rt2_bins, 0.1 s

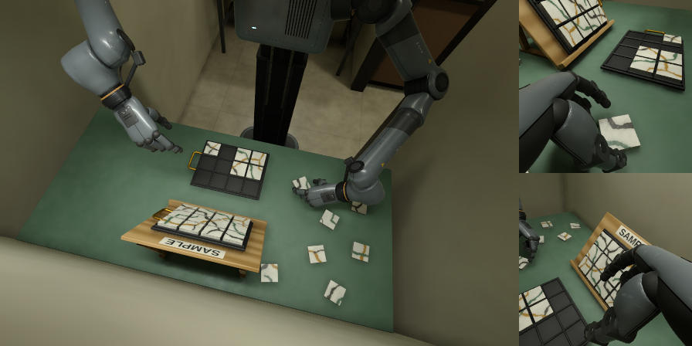R 502 -207 278, -27 32 -91, 83 56 -4, 42, tips 17 6 124, 27 86 125, 6 44 75, -13 40 66. L 441 196 36, -48 -33 -82, -65 76 8, 42, tips 16 -6 124, 27 -86 125, 6 -44 75, -13 -40 67. Base. Camera 797 70 825, -42 -5 -91, -23 97 5

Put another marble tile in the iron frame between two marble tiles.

0 128 128 128 128 128 128 143 128 128 128 128 128 128 128 128 128 128 128 128 126 126 124 128 128 128 151 128 127 128 128 130 128 128 128 128 128 128 128 128 128 128
